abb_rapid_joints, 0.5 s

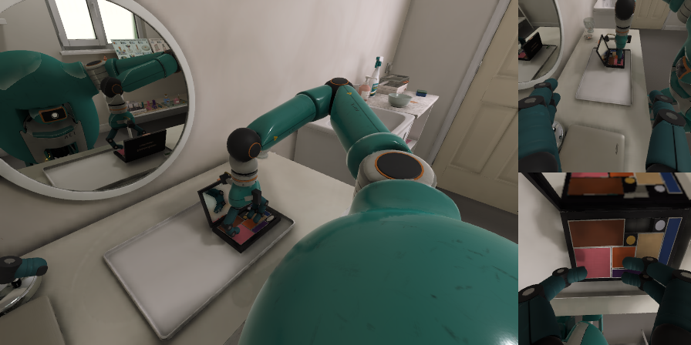R joints 118 83 -86 137 -85 79 -7, 374 -203 814, -1 -2 -100, -6 -100 2, 44, tips 0 -31 130, 12 30 131, -12 30 131. L joints 67 67 11 116 -59 89 -116, 429 170 1055, 7 -84 -54, -100 -3 -8, 126, tips 0 75 145, 12 -74 147, -12 -74 147. Torso joints 343. Base. Camera 84 161 1266, 49 -70 -52, -80 -59 4
T_ROB_R: MoveAbsJ [118.5,82.7,-86.3,137.2,-85.0,78.9,-6.6], vmax, fine, tool0;
T_ROB_R: g_MoveTo 44.2;
T_ROB_R: Set_thumb [0.0,-31.4,130.0];
T_ROB_R: Set_index [11.5,30.3,131.0];
T_ROB_R: Set_middle [-11.5,29.5,131.3];
T_ROB_L: MoveAbsJ [67.4,67.3,11.5,115.8,-59.0,88.6,-116.1], vmax, fine, tool0;
T_ROB_L: g_MoveTo 126.1;
T_ROB_L: Set_thumb [0.0,75.1,145.4];
T_ROB_L: Set_index [11.5,-74.1,146.5];
T_ROB_L: Set_middle [-11.5,-74.1,146.5];
Set_torso [342.8];
Set_base [0.0,0.0,0.0];

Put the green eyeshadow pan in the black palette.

T_ROB_R: MoveAbsJ [114.6,101.0,-84.7,134.9,-81.7,79.3,-28.7], vmax, fine, tool0;
T_ROB_R: g_MoveTo 39.8;
T_ROB_R: Set_thumb [0.0,-29.3,129.4];
T_ROB_R: Set_index [11.5,28.2,130.6];
T_ROB_R: Set_middle [-11.5,28.2,130.9];
